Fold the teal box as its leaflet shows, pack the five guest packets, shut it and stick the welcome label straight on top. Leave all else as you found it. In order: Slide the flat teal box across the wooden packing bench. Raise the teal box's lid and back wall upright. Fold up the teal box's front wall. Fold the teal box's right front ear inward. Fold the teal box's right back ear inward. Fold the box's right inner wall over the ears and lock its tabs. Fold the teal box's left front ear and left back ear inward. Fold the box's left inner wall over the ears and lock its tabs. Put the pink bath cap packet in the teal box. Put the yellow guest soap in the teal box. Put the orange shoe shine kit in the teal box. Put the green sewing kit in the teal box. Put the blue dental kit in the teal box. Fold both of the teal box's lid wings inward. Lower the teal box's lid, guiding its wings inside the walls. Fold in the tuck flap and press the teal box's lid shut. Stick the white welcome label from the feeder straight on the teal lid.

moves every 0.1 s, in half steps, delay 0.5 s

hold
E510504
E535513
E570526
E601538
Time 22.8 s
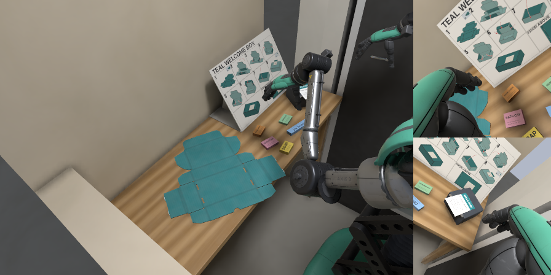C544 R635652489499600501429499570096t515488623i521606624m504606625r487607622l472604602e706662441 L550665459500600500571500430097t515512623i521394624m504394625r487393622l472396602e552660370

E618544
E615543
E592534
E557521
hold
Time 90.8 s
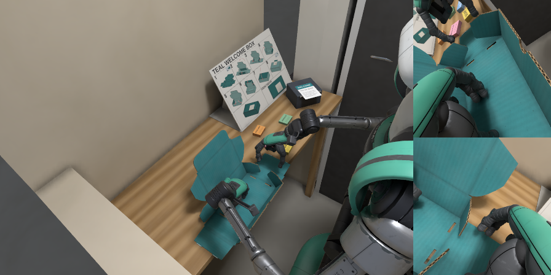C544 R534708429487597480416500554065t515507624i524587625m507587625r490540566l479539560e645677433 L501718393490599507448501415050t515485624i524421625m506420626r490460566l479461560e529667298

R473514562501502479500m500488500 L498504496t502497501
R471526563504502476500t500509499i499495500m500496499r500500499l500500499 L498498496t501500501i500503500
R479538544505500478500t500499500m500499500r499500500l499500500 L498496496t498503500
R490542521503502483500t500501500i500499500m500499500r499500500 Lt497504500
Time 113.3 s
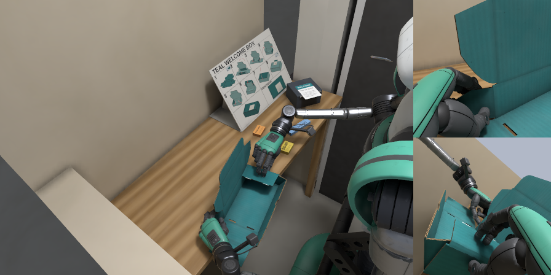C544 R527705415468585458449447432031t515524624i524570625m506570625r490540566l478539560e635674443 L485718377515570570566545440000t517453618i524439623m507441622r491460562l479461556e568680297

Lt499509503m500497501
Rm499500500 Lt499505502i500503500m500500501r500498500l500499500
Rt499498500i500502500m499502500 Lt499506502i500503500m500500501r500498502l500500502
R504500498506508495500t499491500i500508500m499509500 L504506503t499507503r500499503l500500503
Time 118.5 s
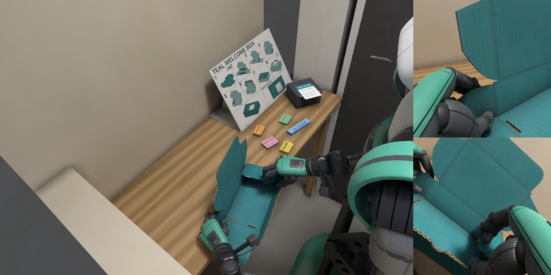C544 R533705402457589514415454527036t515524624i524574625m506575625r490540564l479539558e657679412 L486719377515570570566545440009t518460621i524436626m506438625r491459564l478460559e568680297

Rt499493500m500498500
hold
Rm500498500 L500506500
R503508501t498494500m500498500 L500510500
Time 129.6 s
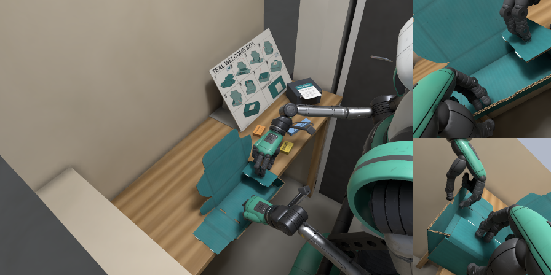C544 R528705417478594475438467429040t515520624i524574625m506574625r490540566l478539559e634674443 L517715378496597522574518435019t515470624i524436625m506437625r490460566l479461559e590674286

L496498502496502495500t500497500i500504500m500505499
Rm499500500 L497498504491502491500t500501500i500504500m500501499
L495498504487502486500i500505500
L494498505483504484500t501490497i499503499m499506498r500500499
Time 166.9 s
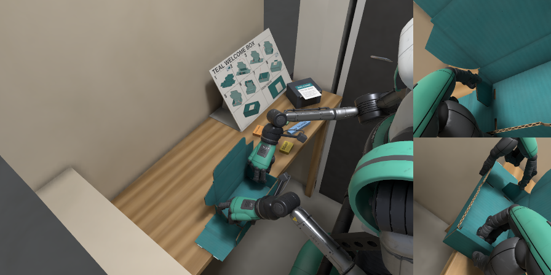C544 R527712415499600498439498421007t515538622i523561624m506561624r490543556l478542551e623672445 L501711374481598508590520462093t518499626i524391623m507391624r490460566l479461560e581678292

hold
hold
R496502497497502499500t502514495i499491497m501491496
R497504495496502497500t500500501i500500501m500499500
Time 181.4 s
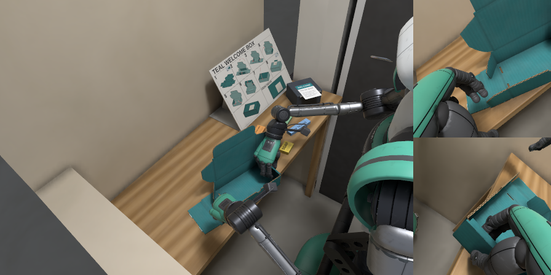C544 R534715422505600496439500421006t518538624i523561625m506557623r490544555l478542551e627670449 L498693366512599510559501419050t515485624i524420625m506421625r490460566l478461560e556672280

R504502505500486500500t499507498i499495499m500498500 L517506539500538509500
R504502505500490500500m500498499 L518506536501538511500
L517510534501536511500
R501502502499498498500t498506499i500496499 L519512533500536509500
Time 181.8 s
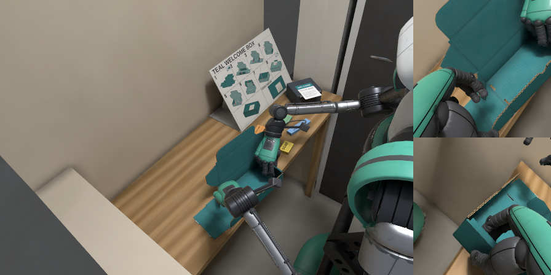C544 R535715423506600497449500414006t518538624i524561625m506556623r490543556l478542551e625669450 L501692375507600503536501407050t515485624i524420625m506421625r490460566l478461560e547670283

Rt498504499i500497499m500499500 L519514533502538508500
Rt498503499r500500501l501500501 L518514531503538510500
Rt498502499i500498499m500501500r500499502l501499502 L516516532503538510500
Rt498501499r500499503 L516514532502536508500
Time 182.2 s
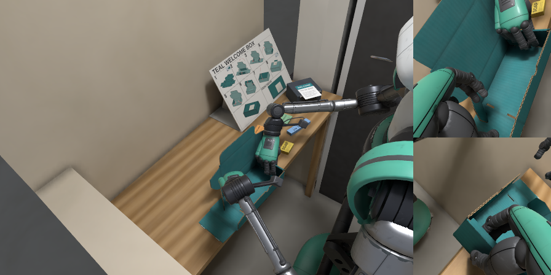C544 R536715424506600498457500410006t518538624i523561625m506556624r490543556l478542551e624668451 L504693382500600501510501400050t515485624i524420625m506421625r490460566l478461560e540670287

Rt498500500i500499500m500502501r500499504l501499503 L513512527501530506500
Rt498502500i500497500r500499505 L511510519501522506500
Rt499506498i499495499m500499500r500499503 L505506511502514504500
Rr500500501l500500499 L503502505501506502500
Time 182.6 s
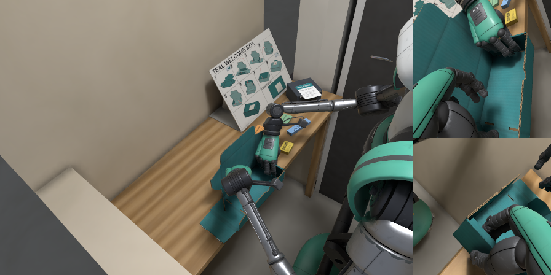C544 R536715425507600497458500409006t518538624i524562625m506556624r490543556l478542552e623668451 L507696390493600502480501402050t515485624i524420625m506421625r490460566l478461560e535669293

Rt499505499i499496499
Rt499503499i500497499r500500501
Rt499502499m501501500r500499503l501500501
Rt499501500r500499504l501499502 L500516504499502498500
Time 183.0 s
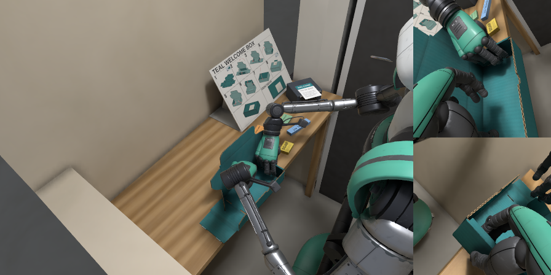C544 R536715425506600498458500409008t517537624i524562626m506558625r490542558l479541554e623668451 L510698394489599504463500407050t515485624i524420625m506421625r490460566l478461560e533669296

Ri500498500m500501501l501499503 L498544514498506496500
Rr500499505 L496570524498510496500
R503506501l500500502 L494584529498510496500
L495580522498508496500
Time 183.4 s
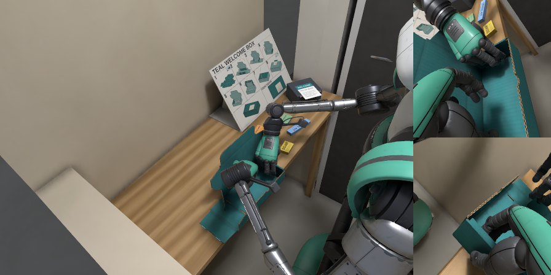C544 R536715425506600498458501409007t517537624i524562626m506557624r490542557l478541553e623668451 L510699395488599505460500408050t515485624i524420625m506421625r490460566l478461560e533669297

Rt499501499r500500505 L497564513
R503506501497502499500m500501500l501500501 L499540503
R503502501492508502500 L500518500
R503498501488518503500i499498499l501500501
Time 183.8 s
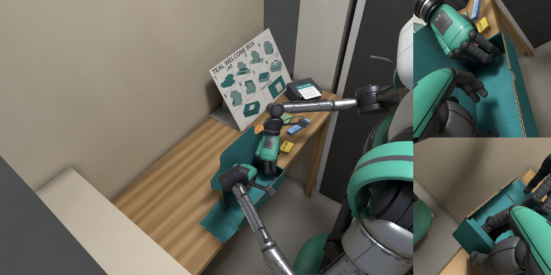C544 R536714425506600498458500409008t517537625i524562626m506558625r490541559l479539556e623668451 L509708398491599504456500410050t515485624i524420625m506421625r490460566l478461560e533671300

R501496502487526504500t499501500l500500501
R504496503487530506500r500499503 Li500500501
R504498503489532505500e543512483
R504500503493530504500 Le509504500
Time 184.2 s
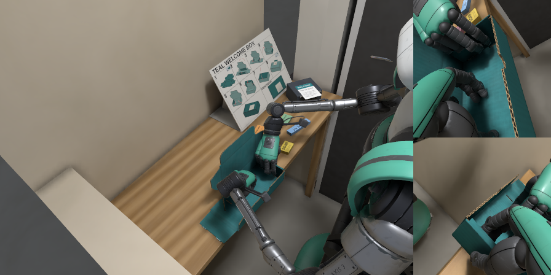C544 R536714425505600497457499410009t517537624i524562626m506558625r490541560l479539557e624668451 L509719401492600504454500411051t515486624i524421625m506421625r490460566l478461560e534672304

R501502502495526503500
R501502502496518502500
L499512498
Ri500499500 Li500499500
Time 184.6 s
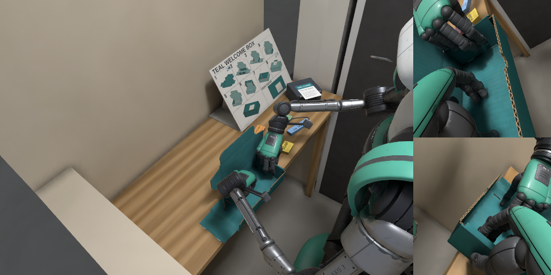C544 R536713424500599488443490419011t516535625i523563626m506560626r490541564l478539558e630669450 L509719401492600505454501411051t515486624i524421625m506421625r490460566l478461560e534672304

hold
Lt500499500
hold
R499510503501502497500 Lt500499501
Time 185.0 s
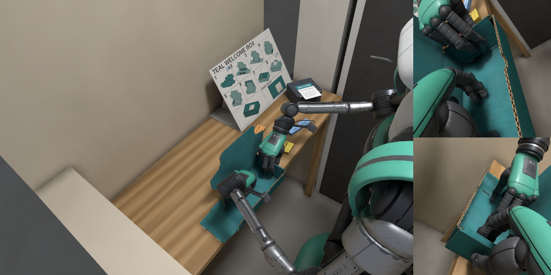C544 R536713424495599486431486429012t515535625i523562626m506561626r490540564l478539558e636671448 L509719401493600505454501411051t515486624i524421625m506421625r490460566l478461560e535673304

R499516503503500496500 Li500499501
R501522502507500492500
R501526502509500487500 L499512498
R500528500510500484500
R500530500510500484500
R501530502
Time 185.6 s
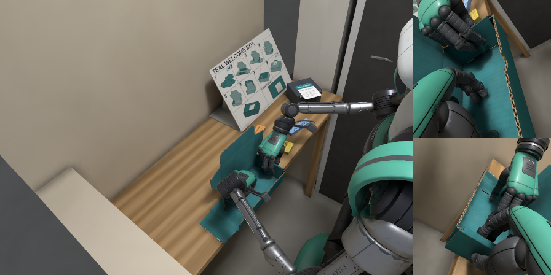C544 R536713424495599487431487429012t515535625i523561626m506561626r490540563l478539558e636671448 L509718401492600505454500411050t515486625i524421625m506421625r490460566l478461560e535672304

hold
Lt501500499
Li501499499
hold
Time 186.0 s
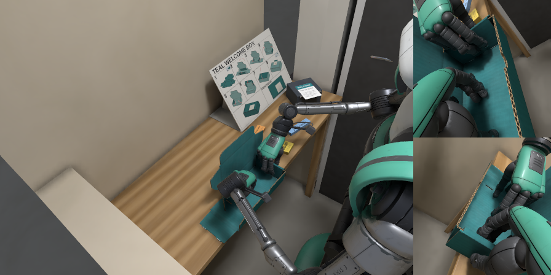C544 R536714424501600494431496428011t515535625i523561626m506560625r490540560l478539558e634671448 L509718401492600505454501411050t515485625i523421626m506421625r490460566l478461560e535672304

Rt500509498i500497499m500496499
Rt501519493i499492497m500492496r500501504l501500499
Rt502528488i498488495m499487494r500501501l501500498
R504526503496500493500t503530486i498488495m499487493r500501500 Lt501501501i501500501
R504526503t503529487m499487494r499501499l501500498
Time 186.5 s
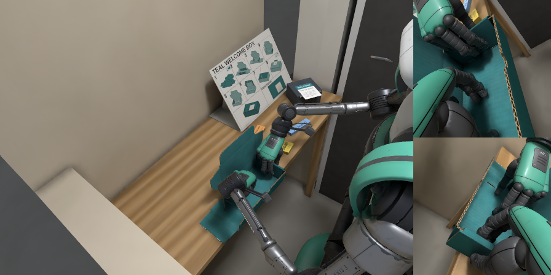C544 R536714424502600496431499428011t516534625i523561626m506560625r490540559l478539558e632671448 L509718401492600505454501411050t515485624i523421626m506421625r490460566l478461560e535673304

Rl501501498
Rr500499500l500500498
Rl500500498
Lt501502500
Rr500499499l500501498
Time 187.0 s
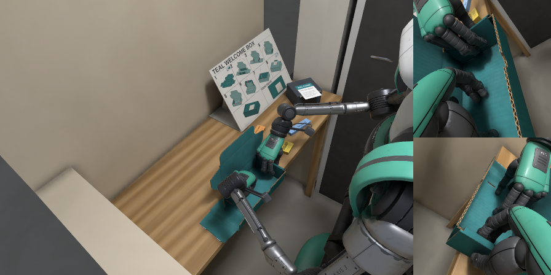C544 R536714424503600497431499428007t516536624i523558624m505558624r490543557l479539557e632671448 L509719401492600505454500411050t515485624i524420625m506421625r490460566l478461560e535673304

hold
hold
Rl500501498
R504526505t502525490i499495498m500494497
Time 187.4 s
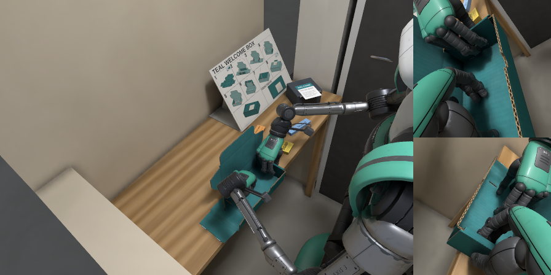C544 R536715424504600497431501427005t516536624i523556624m505555624r490544556l479540554e631671448 L509718401492600505454501411050t515485625i524420625m506421625r490460566l478461560e535673304

Rt502521492i499496499m500495498
Rt501519493i500497499m500496498
Rt501518494i500498500m500497499 Lt500502500
R504528505t501516495i500499500
Rm500498499 Lt500503500
Rt501515495
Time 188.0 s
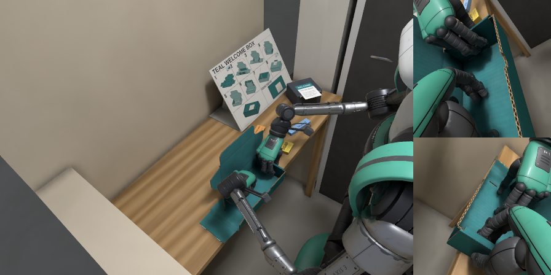C544 R536715424504600497432501427004t515536624i523555623m505555623r490544556l478541551e631670448 L509719401492600505454501411050t515485624i524421625m506421625r490460566l478461560e535673304

hold
hold
R504528505499502494500t501515496i500500499m500499500
R504528505504502489500t501514496 Li501500500
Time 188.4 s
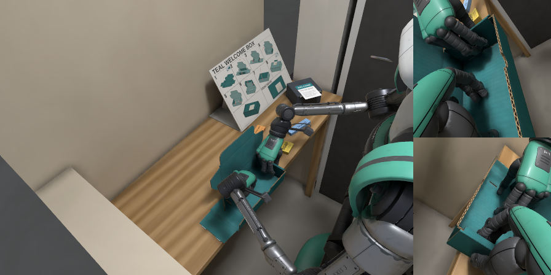C544 R536715424504600497432501427005t515535625i523555624m505555624r490544556l478541551e631671448 L509719401492600505454501411050t515485624i524421625m506421625r490460566l478461560e535673304

R504528503505502487500
R504526503505502488500 Lt500503501
hold
R504524503497502495500i500500501
hold
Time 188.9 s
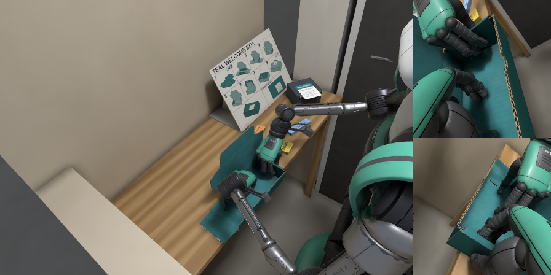C544 R535715424506600500432504427005t516535625i523556623m505555624r490544555l478541551e630670449 L509719401492600505454501411050t515486624i524421625m506421625r490460566l478461560e535673304

Ri500499500 Li500500501
hold
Lt501503500
Li500499500
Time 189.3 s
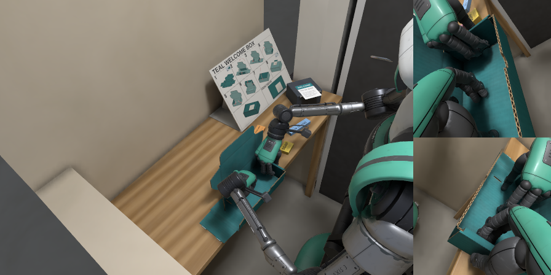C544 R536715424510599504432510427005t516536625i523556623m506556624r490543554l478541551e628670449 L509718401492600505454500411050t515486625i524421625m506421625r490460566l478461560e535673304

Rt500507498m500499500r500500501
R504526503t500501500i500500501m500499500r500500501
R504528503t500499500i500501500m500501500r500500501 Lt501502500
R505528502t500499500i500502500m500502500r500500501 Li500499500
Ri500501500
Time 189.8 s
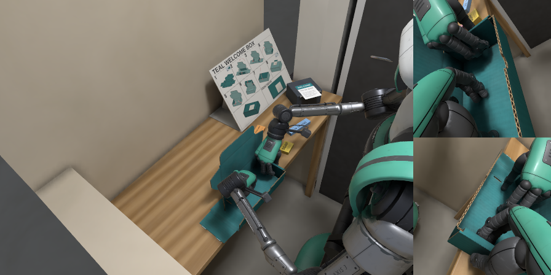C544 R535715424510599504432510427006t516535625i523556624m506556624r490543554l478541551e628670449 L509718401492600505454501411051t515486625i524421626m506421625r490460566l478461560e535673304

Ri500499500m500501500r500500501
Rt500503499i500498500
Lt501503500
Rt500504499r499500502
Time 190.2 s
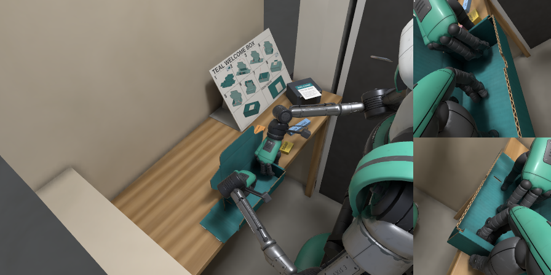C544 R535716424510599504432509428010t516532625i523557624m506556624r490543552l478541551e628670448 L509718401492600505454501411050t515486625i524421626m506421625r490460566l478461560e535673304

Rr499500503
R509516505495502498500t500505499r499501503
R507508505491502500500r499501504
R507502505488502503500t500505499
R507496505488502503500t501505499r500501504
R504490505489502505500t501505499r500501504
R504488503491502504500 Lt501502500
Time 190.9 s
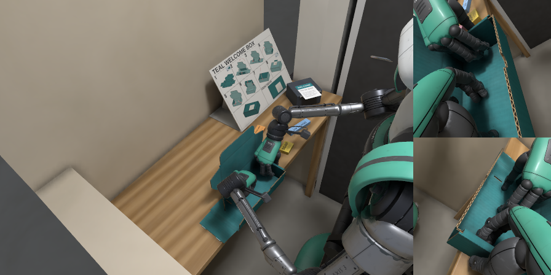C544 R535716424510599504432510427010t516531625i523556624m506557624r490543551l478541551e627670448 L509719401492600505454501411051t515486624i524421625m506421625r490460566l478461560e535673304

R501490502t501504499
R498494501496502502500i500498499r500500499
R498498501t501502499i499497499
Rt500502499r500500498 L499512498498500501500
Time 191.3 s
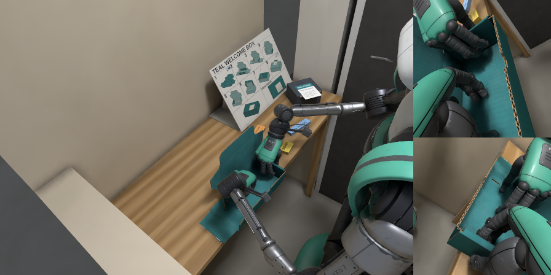C544 R536715424508600500432505427009t515533625i523556624m506557624r489544555l478541551e629670449 L509719401492600505453501411051t515486624i524421625m506421625r490460566l478461560e535673304

Ri499496498m500499499
Rt500501499m500498499 Lt501501500
R498500501496500502500r500499499 Li499498500
R501498502493500508500t500501500i500496499 Lt501500501
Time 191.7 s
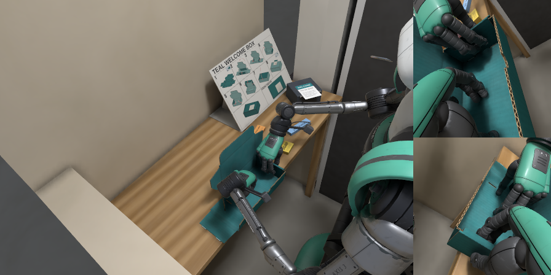C544 R536713424505600496431501428008t516535624i523558625m506558624r490544557l478541551e631670449 L509719401493600505453501412051t515487624i524421625m506421625r490460566l478461560e535673304

R503498505485502514500
R505498506478502520500r500500499 Li499498501
R504500507478502520500t500501500
R504502507482502518500r500500499
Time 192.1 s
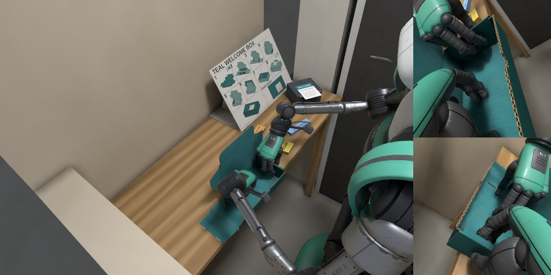C544 R536713424505600495431500428007t516535624i523556624m506557624r490544556l478541551e632670449 L509719401493600505453501412051t515487624i524421625m506421625r490460566l478461560e535673304

R503506505488502512500i499496498 L498512496
R502510504 Li500498500
R501514502i498495498
R501518502501500497500 Lt500501500
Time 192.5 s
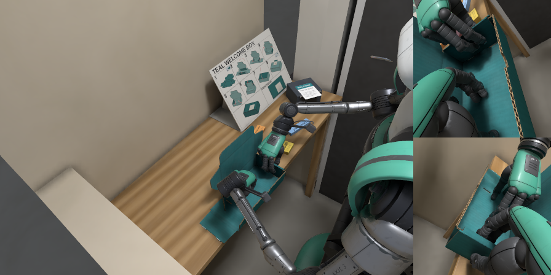C544 R536713424496599486431487429007t516534624i524556624m506557624r490543555l478541551e636671448 L509719401492600504453500412051t515486625i523421625m506421625r490460566l478461560e535672304

R502522504 Li501499500
R502526504r500500499
R502528504t500501500
Rt500501500
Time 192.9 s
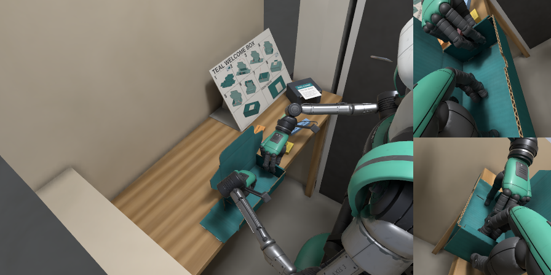C544 R536713424487596477432474431008t516534624i524556624m506557624r490543555l478541551e640672446 L509718401492600505453501412050t515486625i523420626m506421625r490460566l478461560e535672304

R504526505499500494500i500496499
R504526505m500500501 Li501500500
hold
hold
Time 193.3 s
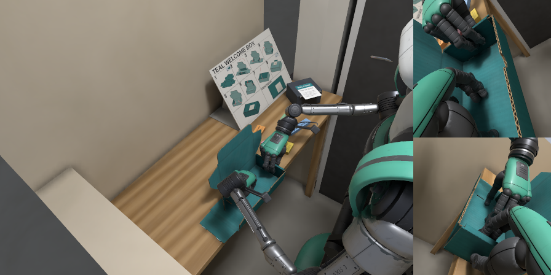C544 R536714424486596478432474431008t516534625i522556624m506557624r490544554l478541551e640672446 L509718401492600505453500412050t515485625i523420625m506421625r490460566l478461560e535672304

R504528503498500492500 Lt500502499
R504528503500500491500m500500499 Li501501500
R504530503t500502499r500499500 Li501501501
R504532503t500503499
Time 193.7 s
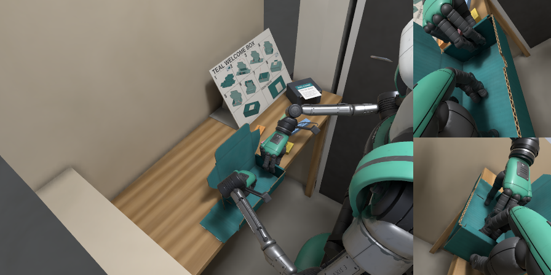C544 R536714424485597479432474431008t516533625i523555624m506557624r490544554l478541551e640672446 L509718401492600505454500411050t515485625i523420625m506421625r490460566l478461560e535672304

Lt500502501
R504532503497500490500 Lt500500501
hold
Rt499503499i500497498 Lt500498500
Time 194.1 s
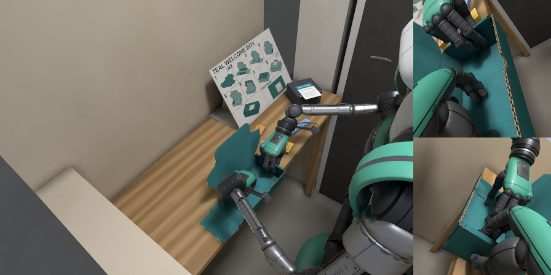C544 R536714424486597480432475431008t516533625i523555624m506557624r490543554l478541551e639672446 L509719401492600505454501411051t515486624i523420625m506421625r490460566l478461560e535673304

Rt499504499r500500501
Ri500498499 Li502501500
Rt499504500 Lt500498500
R504528503t498503500i500504502m501502502r500498505l501499504
